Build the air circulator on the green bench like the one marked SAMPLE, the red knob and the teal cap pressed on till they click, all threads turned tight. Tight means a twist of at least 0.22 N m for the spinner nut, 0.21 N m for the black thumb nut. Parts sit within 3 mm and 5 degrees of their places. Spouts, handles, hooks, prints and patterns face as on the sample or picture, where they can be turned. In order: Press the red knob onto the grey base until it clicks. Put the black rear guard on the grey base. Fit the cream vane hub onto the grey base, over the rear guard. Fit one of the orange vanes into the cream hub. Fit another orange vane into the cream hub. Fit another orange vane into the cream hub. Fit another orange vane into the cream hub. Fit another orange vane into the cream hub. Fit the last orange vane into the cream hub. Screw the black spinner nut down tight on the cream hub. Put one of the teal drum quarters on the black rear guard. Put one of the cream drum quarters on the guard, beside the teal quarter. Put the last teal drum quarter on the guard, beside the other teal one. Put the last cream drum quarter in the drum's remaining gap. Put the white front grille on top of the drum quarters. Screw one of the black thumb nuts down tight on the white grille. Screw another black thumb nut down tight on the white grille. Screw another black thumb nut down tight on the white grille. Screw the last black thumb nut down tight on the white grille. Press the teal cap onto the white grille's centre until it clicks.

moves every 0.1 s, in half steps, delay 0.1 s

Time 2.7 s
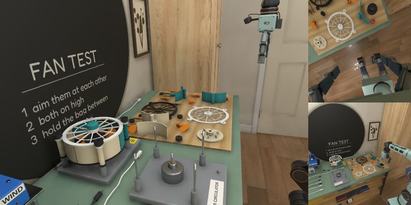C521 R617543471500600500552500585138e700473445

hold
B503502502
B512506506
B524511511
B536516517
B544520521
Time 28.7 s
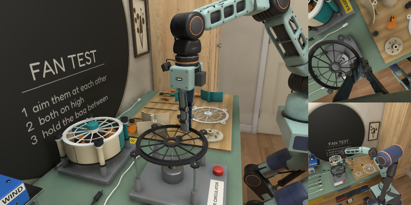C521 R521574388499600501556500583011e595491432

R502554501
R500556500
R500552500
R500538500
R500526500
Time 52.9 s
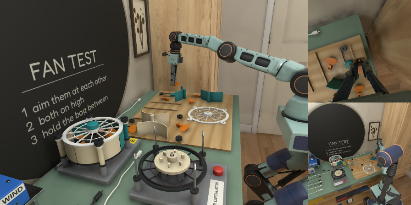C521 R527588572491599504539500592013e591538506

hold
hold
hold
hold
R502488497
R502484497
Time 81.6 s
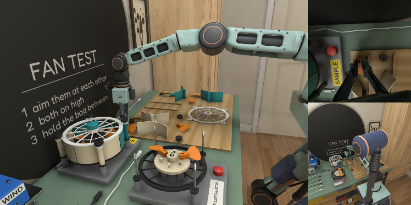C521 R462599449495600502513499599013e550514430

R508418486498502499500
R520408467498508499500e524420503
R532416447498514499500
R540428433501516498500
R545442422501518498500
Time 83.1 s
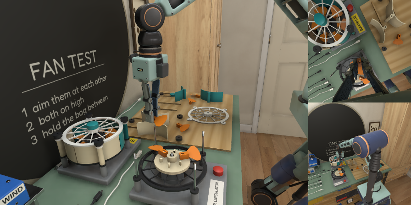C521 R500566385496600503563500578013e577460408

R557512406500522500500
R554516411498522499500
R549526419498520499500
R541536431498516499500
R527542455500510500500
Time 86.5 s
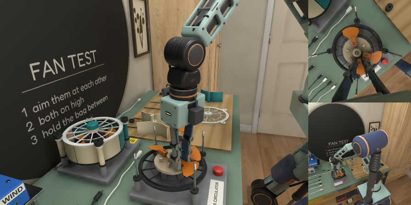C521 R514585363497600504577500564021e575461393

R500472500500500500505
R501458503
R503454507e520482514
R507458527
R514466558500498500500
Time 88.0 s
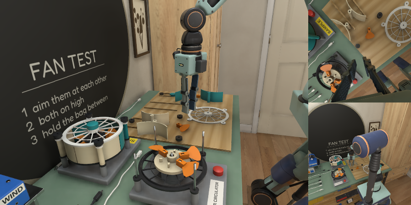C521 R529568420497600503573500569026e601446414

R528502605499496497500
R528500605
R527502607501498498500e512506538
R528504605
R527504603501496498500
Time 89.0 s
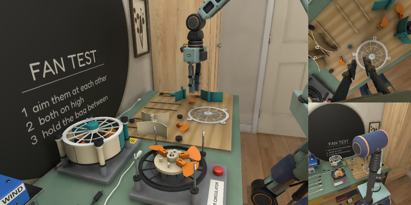C521 R545571478499600501568500573026e605452436

R527512603502498501500
R529514604500498500500
R528514605500496500500e506536560
R528516605e506540560
R529520604503498499500e503544558
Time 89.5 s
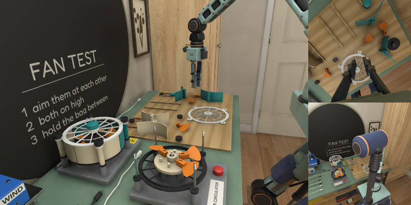C521 R553574507499600500566500575026e606462451

R528524601501498498500
R525526599500498500500
R525532599502496501500
R525542594
R525550587503498499500
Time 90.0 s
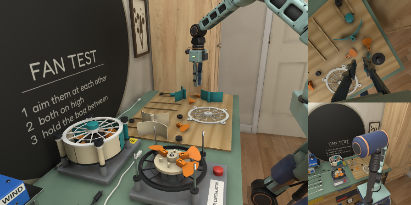C521 R560583534500600500564500577026e605478468

R517552561
R508548533
R502536513502500501500
R500524504
R498512499
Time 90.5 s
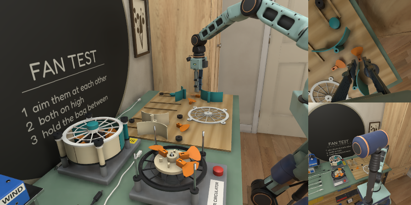C521 R563594544500600500564500577026e604490474

R499508497
hold
hold
hold
R500514500500502500500
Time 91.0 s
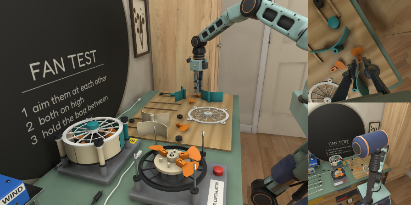C521 R563595543500600501564499577026e604490474

R500528500500504500500
R500534500
R500528500
R500518500
R500510500
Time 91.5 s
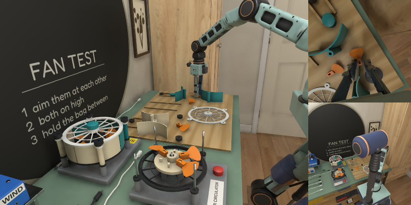C521 R563602543500600501565499576026e603493476

hold
hold
R500498500500500500474
hold
hold
hold
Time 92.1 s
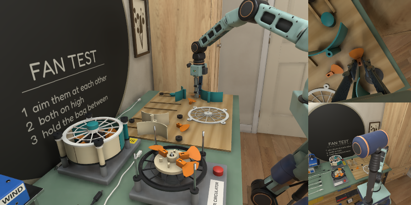C521 R563603543500600501565499576014e603493476

hold
hold
hold
hold
R500486500
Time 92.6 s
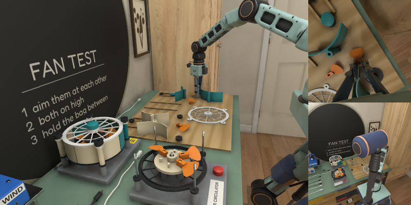C521 R563602543500600501565499576013e603493476

R498468499
R494442487500498500500
R490422470498496499500
R482416449498492499500
R475422433500490500500
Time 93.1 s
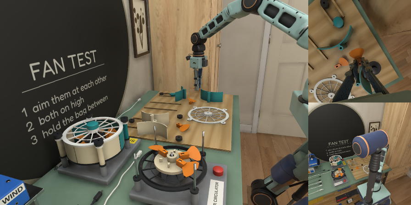C521 R560584535500600501562499579013e605481470

R470434421500488500500e508432451
R470444414498488499500
R469454411497488498500
R466458405498486499500
R466464405498486499500
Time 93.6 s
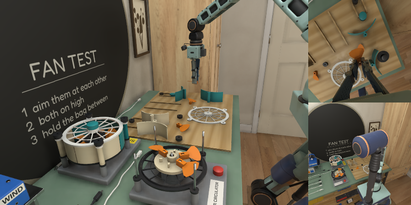C521 R552571513500600501553499585013e606464454

R466468402498486499500
R466472402497486501500
R466476402497486501500
R464478401498486499500
R464480401498486499500
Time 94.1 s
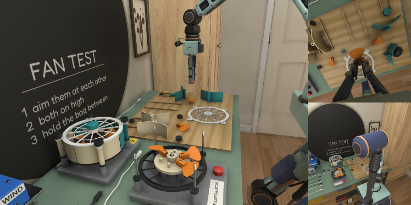C521 R542564486500600501541499591013e605454440

R465484399500484500500
R467486400500486500500
R464488401498486499500e498488473
R462490400497486501500
R465494399497486501500
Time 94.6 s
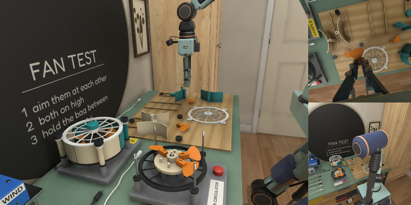C521 R531560456500600501527499596013e604450430

R464494397499484502500
R464496397500484500500
R464496401498486499500
R464498401498486499500
R465502399499486502500
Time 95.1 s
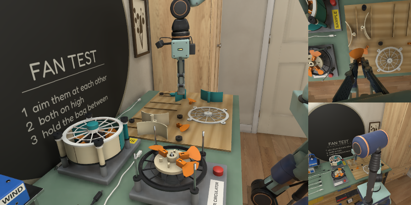C521 R521559428500600501513499599013e599449422

R464504397499486502500
R464506397500486500500
R465508399500484500500
R463512398497484501500e460520485
R465514399497486501500e455522485
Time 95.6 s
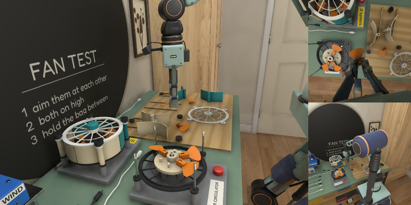C521 R511561400500600500498500600013e589453416

R465518399499486502500e452524478
R466522402499486502500
R466528402499486502500
R467540408499486502500
R472548418499488502500
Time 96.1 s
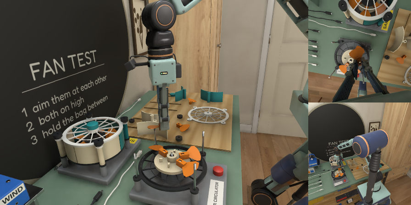C521 R502568376500600501486499599013e574462408

R481548446
R491544472499496502500
R496532491
R498520499
R500512500
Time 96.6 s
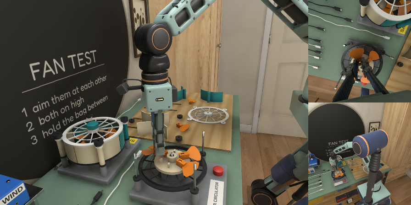C521 R499579368499600500482500598013e568468404

R502506501
hold
R499500502
hold
hold
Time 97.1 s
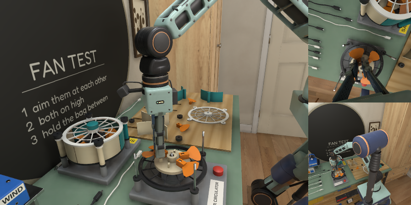C521 R499579368499600500482500598013e567468404

hold
R500506500
R500512500503500499500
R500514500
R500512500
R500510500
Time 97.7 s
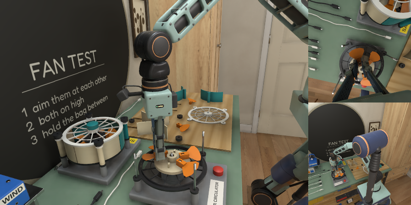C521 R499582368500600501482498598013e566470403

R500510500
R500510500
R500510500
R500508500
R500506500
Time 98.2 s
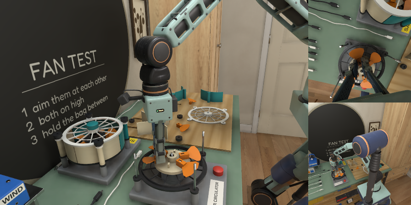C521 R499585368500600501482499598013e565471403

R500504500
hold
hold
R500500500500500500510
R500500500500500500508
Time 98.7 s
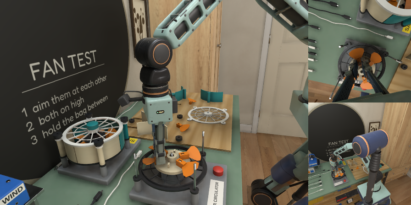C521 R499585368500600501482499598013e565471403

hold
hold
R500498500
R500484500
R500468500500500500505
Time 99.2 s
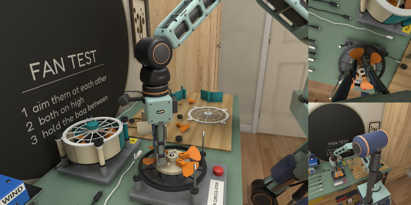C521 R499583368500600501482499598021e566470403

R501448505500498500500
R504436516500496500500
R513436545500492500500e536468533
R523452574501486498500
R528468596501482498500
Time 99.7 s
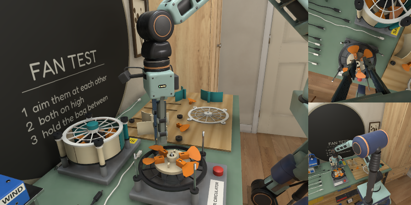C521 R502569378499600502476498597026e574462409

R531480600498482499500
R533490604498482499500
R533496604501480498500
R531500603501480498500
R530502605501480498500
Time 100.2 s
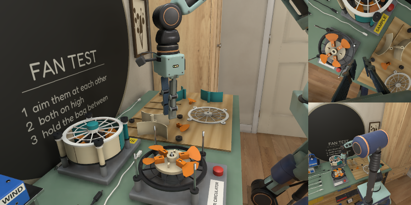C521 R512566409500600501457499590026e587456422

R532506606501480498500
R531508603500480500500
R533510604500480500500
R532512606503482499500e529504545
R530514605503482499500e526508546
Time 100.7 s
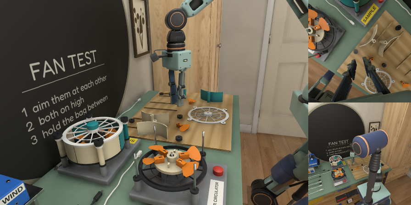C521 R522569438500600501441499580026e596455433

R531514603500480500500
R531514603500480500500
R530518605501482498500
R532520606501482498500
R532520601502480501500
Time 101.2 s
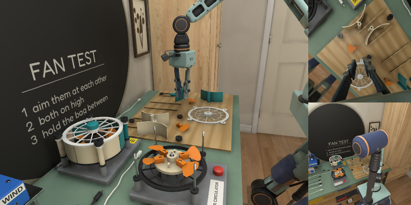C521 R530573464501600500428500570026e602459446

R533522604502480501500
R530524602500482500500
R531526603500482500500
R532526601502482501500
R532528598503482499500
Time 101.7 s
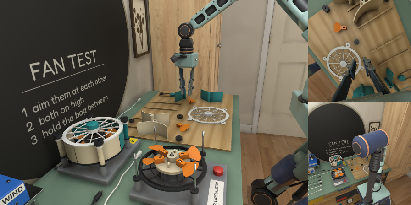C521 R539580492500600500417500555026e607467459

R531532600503480499500e516548551
R530538597502482501500
R528542589500484500500
R521542566502488501500
R511540539502492501500
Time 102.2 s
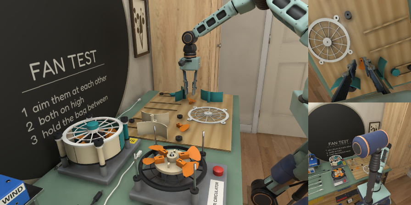C521 R547590516500600500409501541026e610481472

R506530518
R500520504
R498510499
R498506499
hold
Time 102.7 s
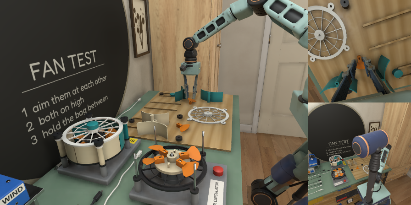C521 R547595519500600500408500539026e610485474

hold
hold
R503514499
R503528499
R500534500
R498528499
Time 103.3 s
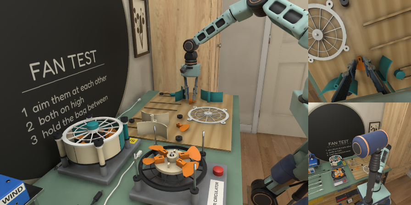C521 R547600519500600500408500539026e609487475

R500518500
R500510500
hold
R500502500
R500500500501500498474
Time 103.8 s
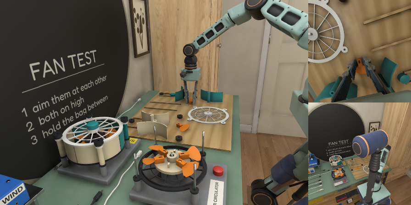C521 R547603519500600500408500539026e608488475

hold
R500500500500500500500
hold
hold
hold
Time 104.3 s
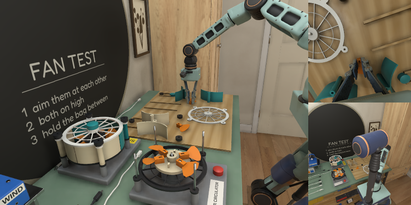C521 R547603519501600501408500540013e608488475

hold
hold
R499486497
R498472492
R492460467
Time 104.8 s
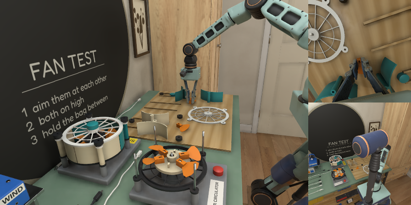C521 R547599517501600501408500540013e609486474

R485456440500498500500
R478456417
R473460402e497450463
R473466397
R475470398498498499500
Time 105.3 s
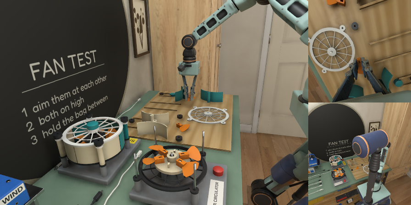C521 R541589495500600502408500539013e608472464

R474472396
R474474396
R472476395497498501500
R472478395
R474478396
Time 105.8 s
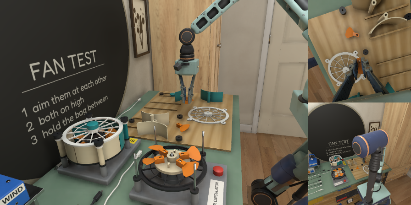C521 R533582464500600501407500537013e604462451

R473480393498498499500
R473480393
R474482396e479488464
R474484396500498500500e478492466
R474486396
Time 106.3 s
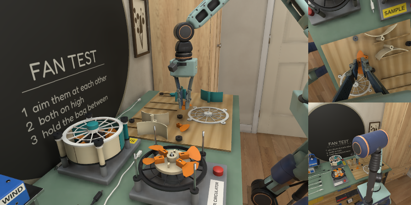C521 R526577437501600501407500536013e598457440

R472486392
R472486395497498501500
R472488395
R475490394
R474494391500498500500
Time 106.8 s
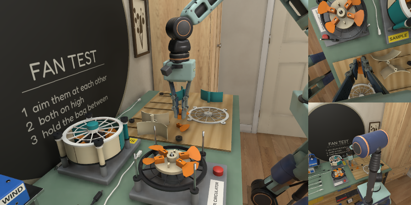C521 R519574407500600501406500535013e589457429

R472496395
R474502396
R475508401e454524468
R482518421
R488524451
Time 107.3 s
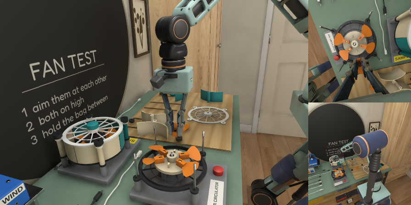C521 R512575381501600502406500534013e577462418

R494524475
R497518493
R499512502
R499508502500498500500
R500504500
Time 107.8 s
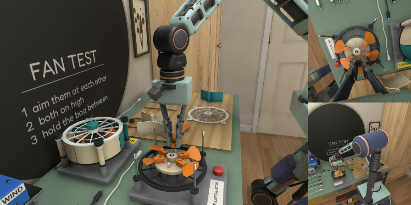C521 R510580378500600501406500533013e574465417

hold
hold
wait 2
R502506501
R503512502497500501500
R503514502
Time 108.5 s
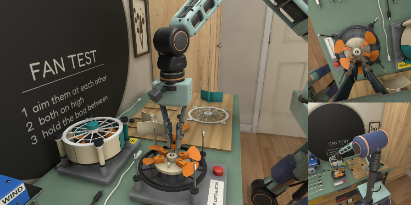C521 R511581378500600500406500533013e573465417

R502512501
R500512500
R500510500
R500508500
R500508500
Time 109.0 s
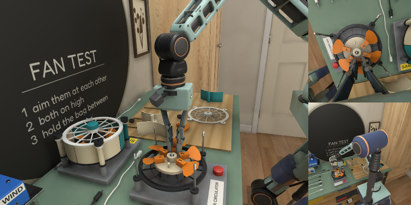C521 R511584378500600500406500533013e572466418

R500508500
R500506500
R500504500
hold
hold
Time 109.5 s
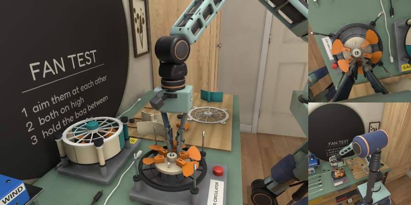C521 R511586378500600500406500533013e572467418

hold
R500500500500500500510
R500500500500500500508
hold
hold
R500492500
